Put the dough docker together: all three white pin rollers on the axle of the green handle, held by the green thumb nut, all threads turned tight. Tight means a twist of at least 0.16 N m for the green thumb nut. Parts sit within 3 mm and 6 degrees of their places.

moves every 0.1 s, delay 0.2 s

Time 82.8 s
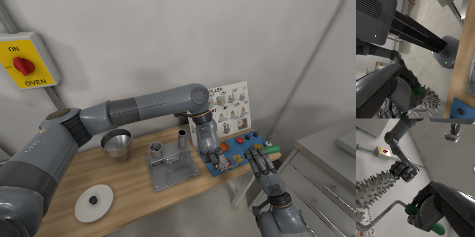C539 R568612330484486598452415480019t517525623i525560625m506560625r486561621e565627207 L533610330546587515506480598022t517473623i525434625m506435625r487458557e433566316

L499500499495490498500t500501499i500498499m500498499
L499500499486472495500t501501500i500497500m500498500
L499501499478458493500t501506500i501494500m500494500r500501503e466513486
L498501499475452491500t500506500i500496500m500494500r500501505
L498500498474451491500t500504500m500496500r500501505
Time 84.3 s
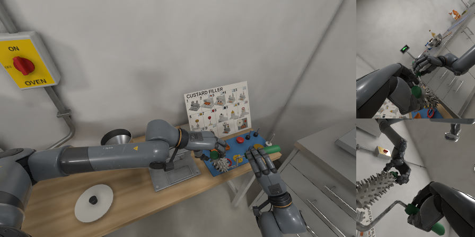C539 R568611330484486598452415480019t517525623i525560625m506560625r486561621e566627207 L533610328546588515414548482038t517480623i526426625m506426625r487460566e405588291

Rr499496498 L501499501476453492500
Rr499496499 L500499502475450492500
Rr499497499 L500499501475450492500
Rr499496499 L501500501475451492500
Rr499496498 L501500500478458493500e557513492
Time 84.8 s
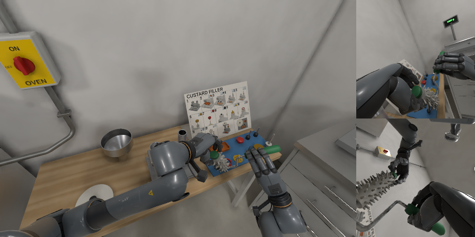C539 R568611330484486598452415480019t517525623i525560625m506560625r486561621e566627207 L533610329546587515459536416038t517480623i526426625m506426625r487460566e424617273

Rr499496498 L500500499488476497500
Rr499496498 L499500500496492500500
Rr499497499 L499500500
Rr499497499
Rr499497499 Lt500496500i500504500m500505500
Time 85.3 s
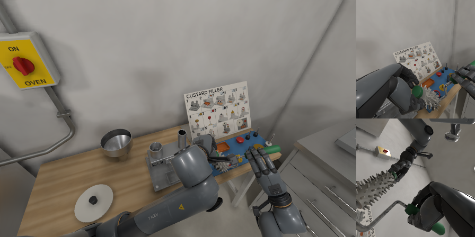C539 R568611330484486598452415480019t517525623i525560625m506560625r486561620e566627206 L534610329546587516507514401038t517480623i526426625m506426625r487460566e446624267

Rr499497499 L500501499500501500500t500490500i499509500m500510500
Rr499497499 Lt500496500i500505500m500505500
Rr499497499 L499501500t500496500i500505500m500506500
Rt506534487r499496499 Li500502500m500503499
Rr499496499 Lt501484496i499508498m500508497r500500498
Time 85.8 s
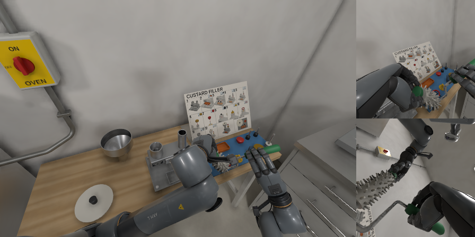C539 R568611330484486598452415480019t517525623i525560625m506560625r486561621e566627207 L534610329546587515506514401026t517475624i525433625m506433625r487460566e445624267

Rr499496499 Lt503472490i499513496m500513494r500500497
Rr499496498 Lt503468487i499515495m500515493
Rr499496498 L499500500504507501500r500500497
Rr499496498 L499500500514525504500t504469488i499517494m500517493r500500497
Rr499497499 L498501499522541507500e438481516
Rr499497499 L497500499525548508500r500500497
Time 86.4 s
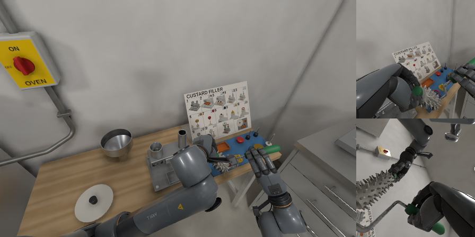C539 R568612330484486598452415480019t517525623i525560625m506560625r486561621e566627207 L533610329546587515497519402021t517471623i525434625m506434625r487460562e438623268

Rr499497499 L498500499526549508500
Rr499496499 L500500499526549508500
Rr499496499 L500500499524546508500r500499498
Rr499496499 L499500501519537506500e470424543
Rr499496499 L498500501515530504500
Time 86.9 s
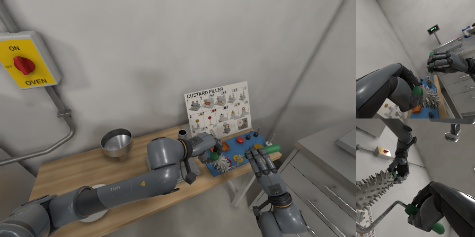C539 R568611330484486598452415480019t516525623i525560625m506560625r486562621e566627207 L533610328546588516424548456021t517472623i525435624m506435624r487460559e408597286

Rr499496499 L498500501513527504500t503469488i499516495r500499499
Rr499496498 L498499502513524504500
Rr499495498 L498499503512522504500e508453520
Rr499496498 L499500502511521505500e509486511
Rr499497499 L499499499511521504500e510512505
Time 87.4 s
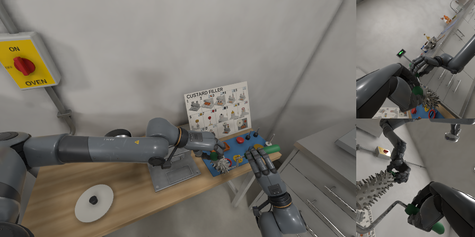C539 R568612330484486598452415480019t517525623i525560625m506560625r486562621e566627207 L533611329547587516412545514021t518472623i525434624m506435625r487458557e405564302

Rr499497499 L499499499512523504500
Rr499497499 L499500500517533506500
Rr499497499 L500500501523543508500
Rr499496499 L501499501525548509500
Rr499497499 L501499500526548510500e541490522
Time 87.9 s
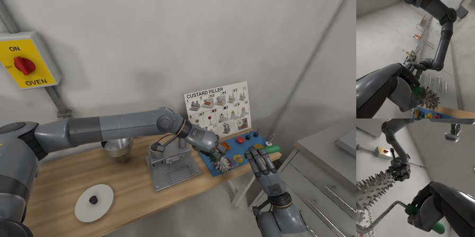C539 R568611330484486598452415480019t517525623i525560625m506560625r486562621e566627207 L533610330547587516429527565021t518472623i525434625m506435625r487458557e415570307

Rm500489495r499497499 L500499500526548510500
Rr499496499 L499499500524545509500t501476492i499513496m500513495r500499500
Rr499497499 L499499500515528506500t500492498i500504499m500504499
Rr499497499 L499500500506510502500t500501500i500499500m500499500r500501500
Rr499497499 Li500498500m500499500r500501500
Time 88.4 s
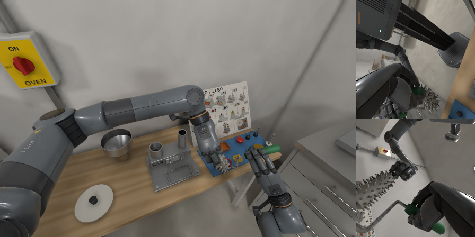C539 R568611330484486598452415480019t517525623i525560625m506560625r486562621e566627207 L533610330547587515503481598021t517472623i525434625m506435625r486458557e433564316

Rt507534487r499497499 L498500499498496500500t500501500i500498500m500498500e498497500
Rr499497499 L499500499489480497500t500501500i500498500m500498500
Rr499497499 L500500499480462493500t500505500i500495500m500495500r500500502
Rt506534487r499497499 L499501499475453491500t500507500i501495500m500493499r500501505e462514483
Rr499497499 L498500499474452491500t500505500m500495499r500502506
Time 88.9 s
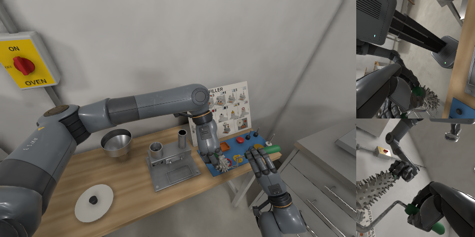C539 R568612330484486598452415480019t517525624i525560625m506560625r486561621e566627207 L533610330546587516487489598028t517475623i526431625m506431625r487458557e427567314

Rr499497499 L499500498474452491500t500502500m500498500r500501506
Rr499497499 L500500498476454491500m500501500r500500505e464499479
Rr499497499 L501500498480463492500m500501500e472488485
Rr499497499 L500499499485473494500
Rr499497499 L500499500489477495500
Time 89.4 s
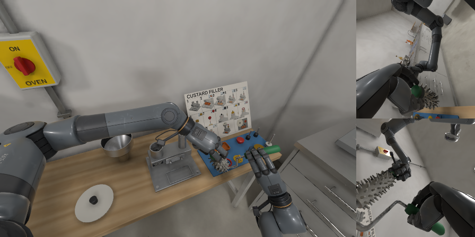C539 R568612330484486598452415480019t517525624i525560625m506560625r486561621e566627207 L533611329545588516419533549038t517480623i526427625m506426625r487460565e409567304

Rr499497499 L500500499489479496500
Rr499497499 L501499496488479496500e491526486
Rr499497499 L501500496487477495500e493556476
Rr499497499 L501500498487474495500
Rr499497499 L500499500486472495500
